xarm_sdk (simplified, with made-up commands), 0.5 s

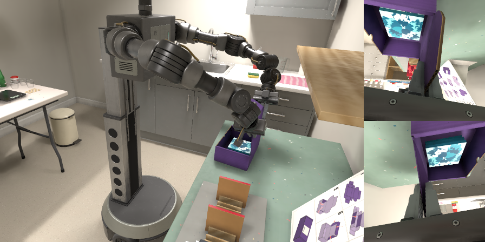R 637 -190 1025, 15 70 -70, -99 11 -11, 7. L 660 -10 1034, 0 -71 -70, 99 -11 11, 3. Base. Camera 651 -1079 1491, -30 84 -45, 93 36 5
right.set_servo_cartesian([637.2, -189.8, 1025.1, -171.2, 44.8, -90.0])
right.set_gripper_position(51)
left.set_servo_cartesian([659.7, -10.4, 1034.0, 171.4, 44.6, 77.4])
left.set_gripper_position(27)
base.move(0.0, 0.0, 0.0)

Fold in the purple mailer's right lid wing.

right.set_servo_cartesian([637.1, -189.9, 1023.7, -171.1, 44.8, -90.2])
right.set_gripper_position(45)
left.set_servo_cartesian([660.4, 5.5, 1029.9, 170.1, 48.3, 76.1])
left.set_gripper_position(136)
base.move(-0.1, 0.0, 0.0)
